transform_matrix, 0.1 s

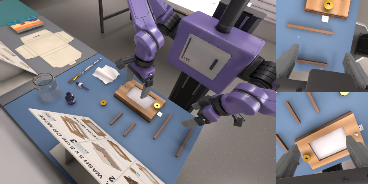R 441 -110 941, 8 -1 -100, -19 -98 -1, 94. L 360 121 913, 4 -40 -91, -100 -10 0, 94. Base. Camera 760 119 1395, -52 -35 -78, -68 72 13
right matrix: 0.977 -0.195 0.082 0.441 -0.194 -0.981 -0.010 -0.110 0.083 -0.006 -0.997 0.941; gripper: 0.094
left matrix: 0.089 -0.995 0.042 0.360 -0.910 -0.098 -0.403 0.121 0.405 -0.003 -0.914 0.913; gripper: 0.094
base: 0.000 0.000 0.000

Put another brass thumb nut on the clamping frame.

right matrix: 0.981 -0.195 0.007 0.485 -0.195 -0.981 0.003 -0.163 0.007 -0.004 -1.000 0.921
left matrix: 0.089 -0.995 0.041 0.360 -0.910 -0.098 -0.402 0.121 0.404 -0.001 -0.915 0.913
